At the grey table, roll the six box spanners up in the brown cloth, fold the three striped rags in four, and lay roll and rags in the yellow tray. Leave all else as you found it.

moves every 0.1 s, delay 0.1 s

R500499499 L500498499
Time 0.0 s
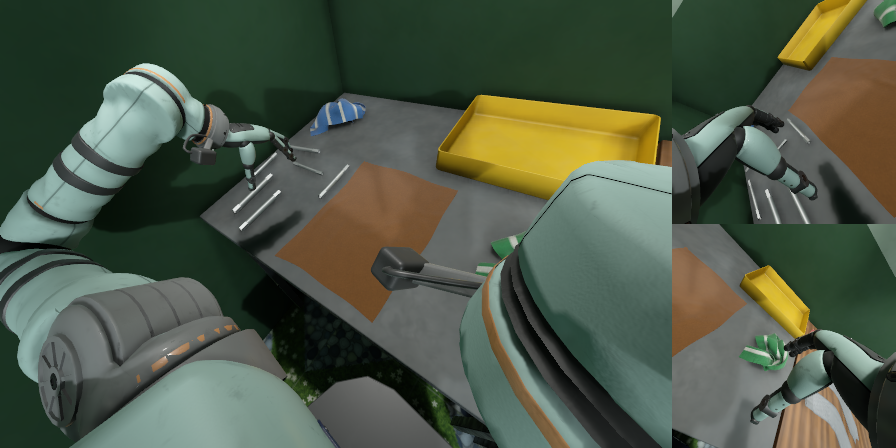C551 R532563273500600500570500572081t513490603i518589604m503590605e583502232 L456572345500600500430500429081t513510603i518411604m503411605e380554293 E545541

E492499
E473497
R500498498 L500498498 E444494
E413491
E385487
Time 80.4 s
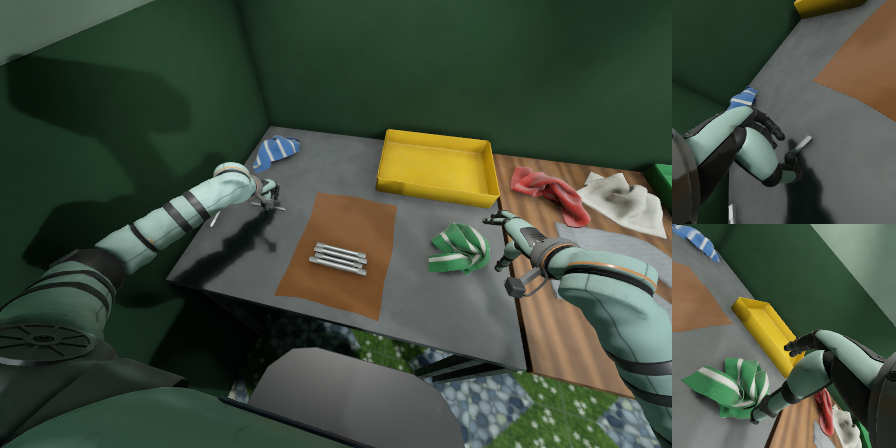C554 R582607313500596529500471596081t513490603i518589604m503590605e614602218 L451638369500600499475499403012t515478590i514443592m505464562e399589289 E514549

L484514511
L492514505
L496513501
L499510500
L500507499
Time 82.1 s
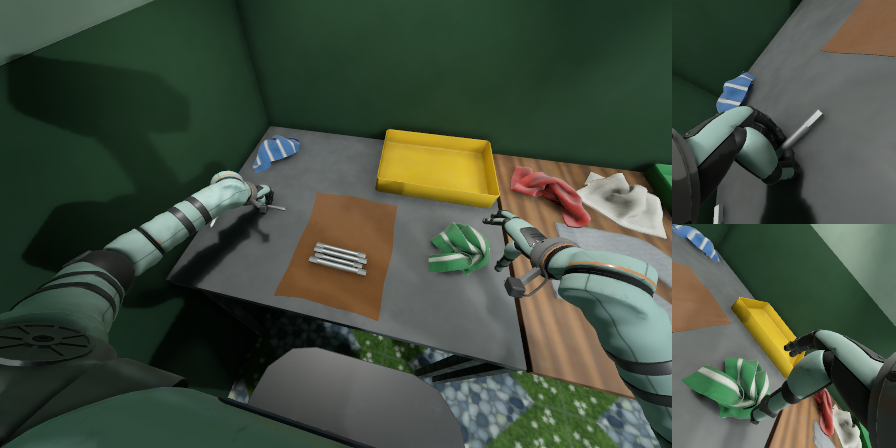C554 R582607313500596529500471596081t513490603i518589604m503590605e614602218 L445649374500600500475500403004t515473590i515449591m505464562e402591289 E514549

Lt500498500i500504500
Lt500501500i500501500
Lt500499499i500502499m500500499
Lt500498498i500503498m500500497
Lt501496498i501504498
Lm500500497
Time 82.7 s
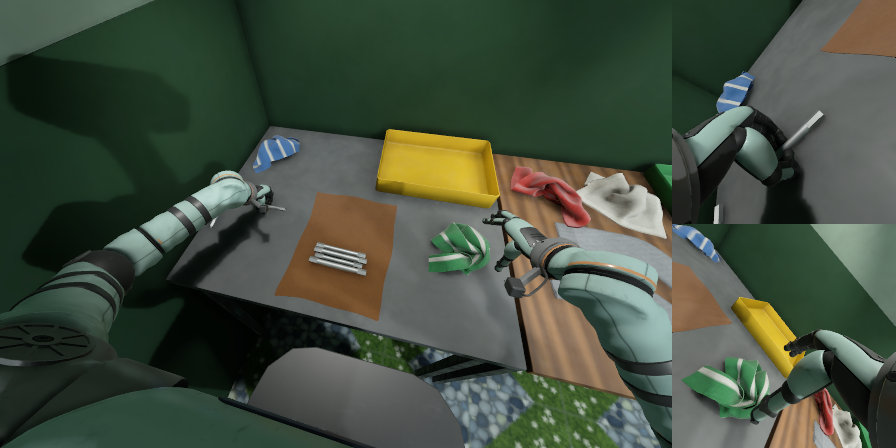C554 R582607313500596529500471596081t513490603i518589604m503590605e614602218 L445649374500600500475500403003t515473590i515452591m505464561e402591289 E514549

Lm500500497
Li500503499
Lm500500497
hold
L500497499
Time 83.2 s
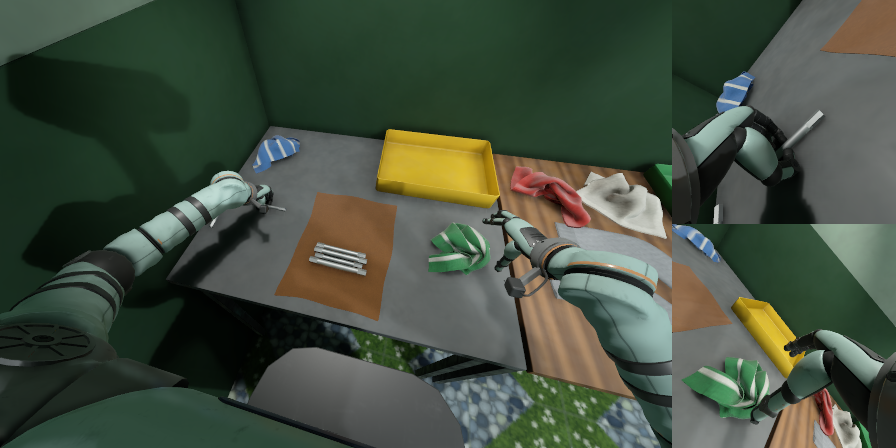C554 R582607313500596529500471596081t513490603i518589604m503590605e614602218 L445649374500600500475500403002t515473590i515452591m505464556e402591289 E514549

L500495499
L499493499t500496499m500499499
L499491499
L500490499
L501489499
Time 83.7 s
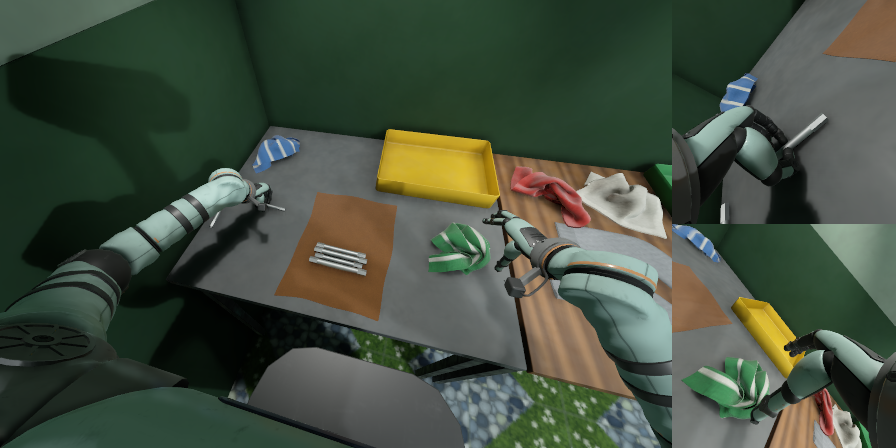C554 R582607313500596529500471596081t513490603i518589604m503590605e614602218 L445645374500600500475500403002t515472590i515453591m505463554e401589289 E514549

L501488499
L503487498
L506486496
L510485492
L516485487
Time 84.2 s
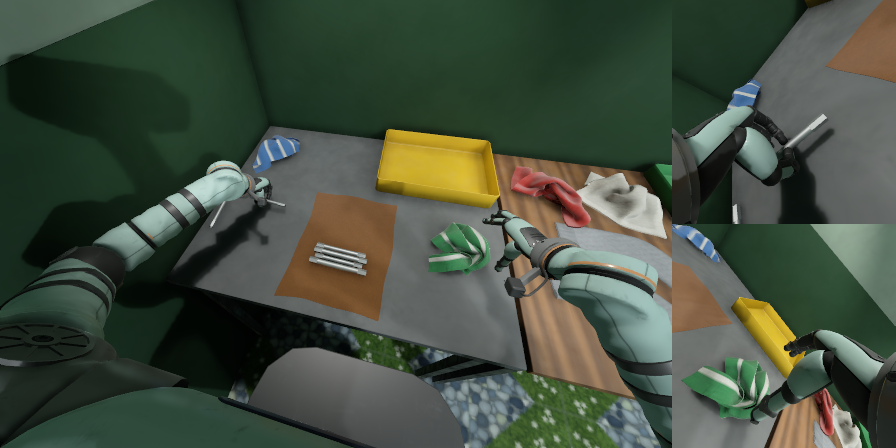C554 R582607313500596529500471596081t513490603i518589604m503590605e614602218 L447640373500600500475500403002t515472590i515453591m505463554e400588290 E514549

L521488482
L525490478
L527491476
L527492474
L527492474
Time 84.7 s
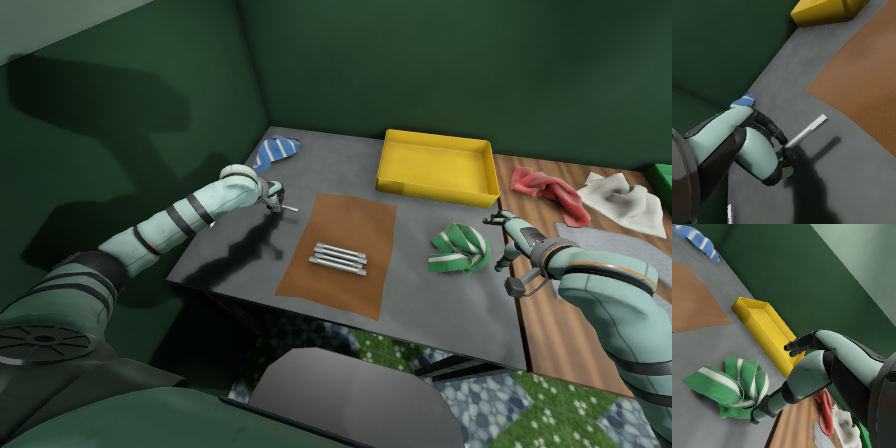C554 R582607313500596529500471596081t513490603i518589604m503590605e614602218 L460634362500600500475500403002t515472590i515452591m505463554e400589288 E514549

L527492474i501504499
L527494474
L528496474
L527498475
L527500475
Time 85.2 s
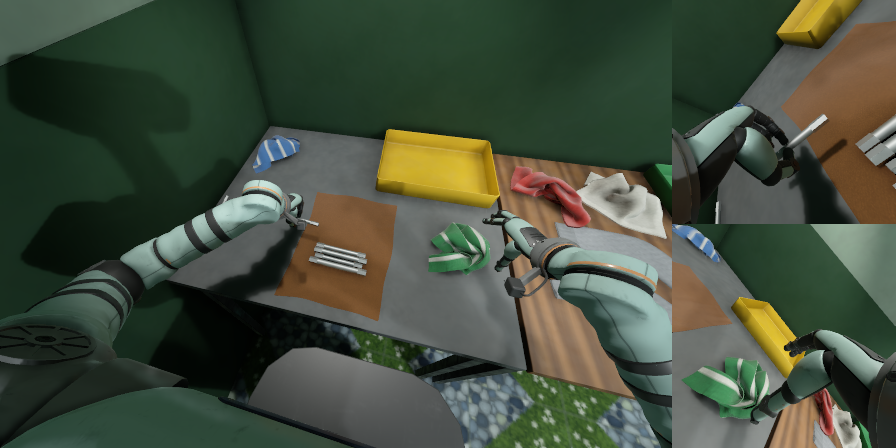C554 R582607313500596529500471596081t513490603i518589604m503590605e614602218 L475632348500600500475500403002t515472590i516453592m505463554e405595287 E514549

L527503474500501500500
L527503474
L527503474
L527503474499501499500e520513497
L526505476e519511497
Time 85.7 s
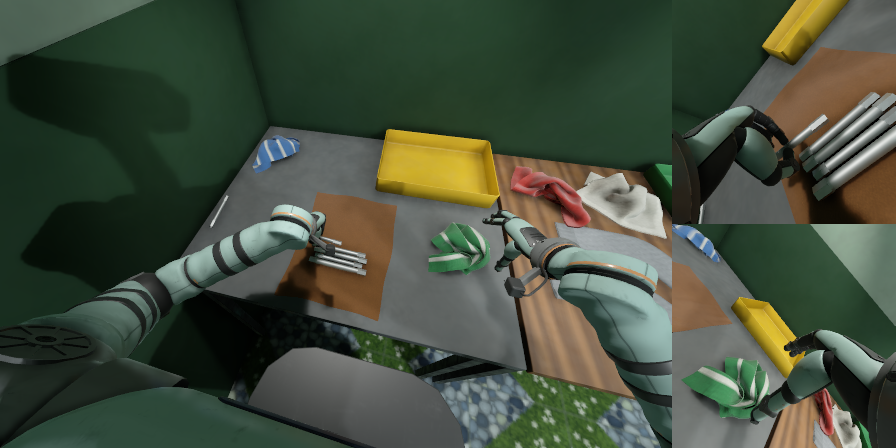C554 R582607313500596529500471596081t513490603i518589604m503590605e614602218 L490634334500600500474500403002t515472590i516453592m505463554e414604285 E514549

L523509480500501500500e519511496
L517511486
L511512491
L506511495
L502509498
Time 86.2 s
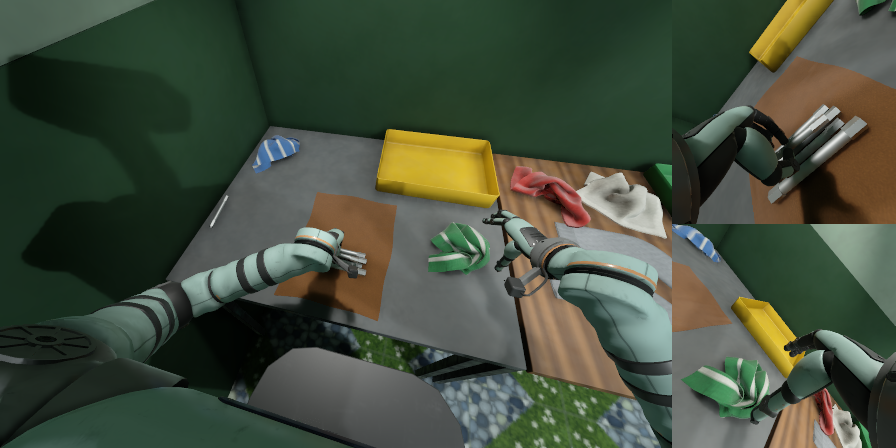C554 R581607313500596529500471596081t513490603i518589604m503590605e614602218 L500640326500600500473500404002t515472590i516453592m505463554e423609283 E514549

L500506499
L499504499
hold
hold
hold
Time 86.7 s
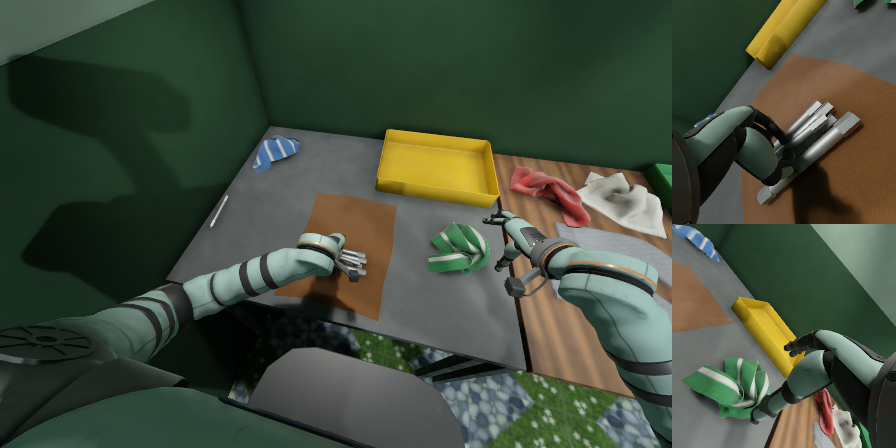C554 R582607313500596529500471596081t513490603i518589604m503590605e614602218 L500643325500600500473500404001t515472590i516453592m505463554e423610282 E514549

Lt500498500i500502499
Lt500501500i500501500
Li500499500
Lt500502500i500498500
Lt500502500i500497500
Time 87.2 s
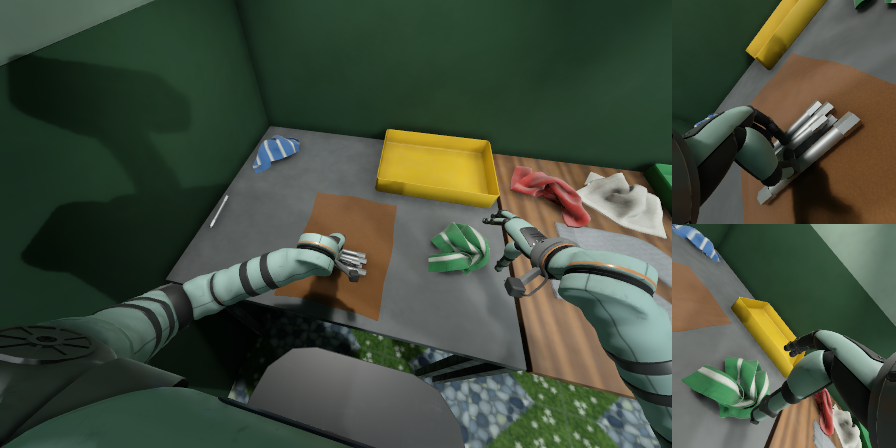C554 R582607313500596529500471596081t513490603i518589604m503590605e614602218 L500643326500600500473500404003t515473590i516453592m505463554e423610282 E514549

Lt500504500i500494500m500500501
Lt500504500i499493499m500501504
Lt500502500m500501506
Li499497500m500501506
Lm500500504
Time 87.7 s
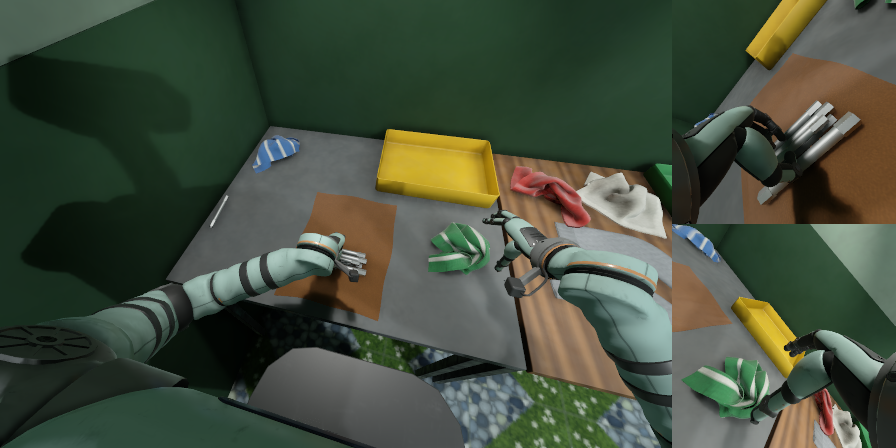C554 R582607313500596529500471596081t513490603i518589604m503590605e614602218 L500643326500600500473500404010t515477590i515445591m505464560e423610282 E514549

hold
hold
L500496499t499506500i499495500m500500501
L499493500t498511501i498489500
L498488500t498515503i498484503
L497484500500499500500t499515508i499483509
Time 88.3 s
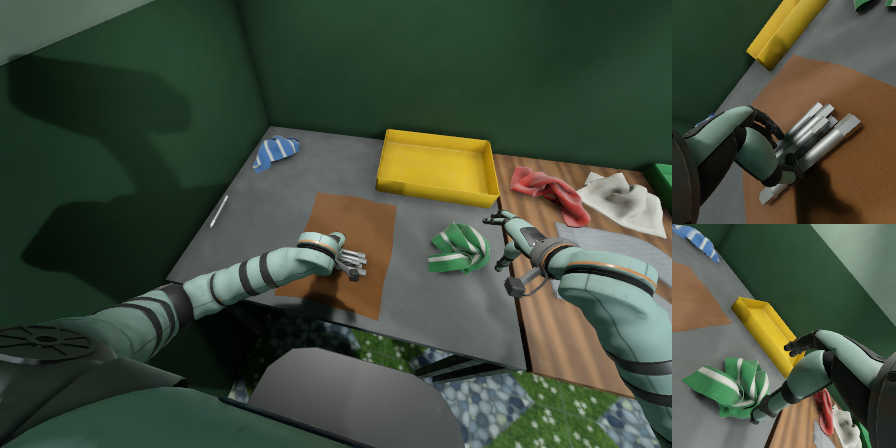C554 R582607313500596529500471596081t513490603i518589604m503590605e614602218 L500642326500600500473500404017t514482591i514440592m505464562e423610282 E514549

L494483501500497500500t500515512i500482513
L490484504500494500500t500518510i500484508e500499501
L485488507500490500500t501515505i501490502e499500499
L480491510501487500500t500509500e500503496
L478494511501485501500e501504494
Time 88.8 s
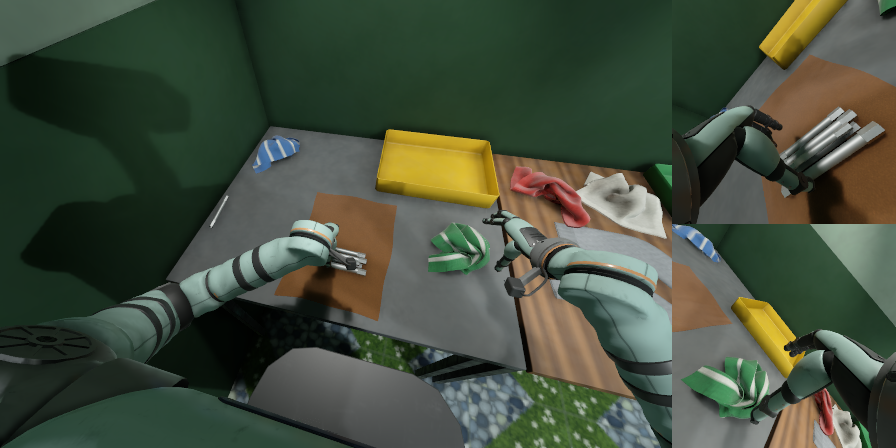C554 R582607313500596530500470596081t513490603i518589604m503590605e614602218 L496634328501600499482500402057t513507604i513412604m505464562e423610282 E514549

L476495512500483501500e502504494
L476495512500483500500
L476496512500483500500
L476496512500483501500
L476495512501483501500
